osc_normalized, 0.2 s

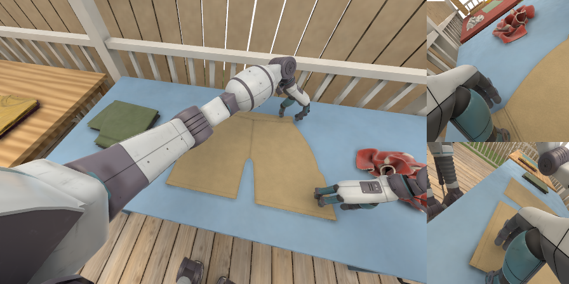R 476 -304 844, 0 1 -100, -16 99 1, 55, tips 21 20 153, 30 95 154, 6 96 155. L 854 -116 843, 0 0 -100, -17 98 0, 55, tips 21 -21 153, 30 -96 155, 6 -96 155. Base. Head 22 55. Camera 190 26 1418, 53 22 -82, 37 -93 0

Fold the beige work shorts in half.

[-0.003, 0.001, -0.014, -0.001, 0.007, 0.011, 0.07, 0.000, 0.000, 0.000, 0.000, 0.000, 0.000, 0.000, 0.000, 0.000, 0.005, -0.007, -0.012, -0.013, -0.004, -0.011, 0.08, 0.000, 0.000, 0.000, 0.000, 0.000, 0.000, 0.000, 0.000, 0.000, 0.000, 0.000, 0.000, 0.000, 0.000]
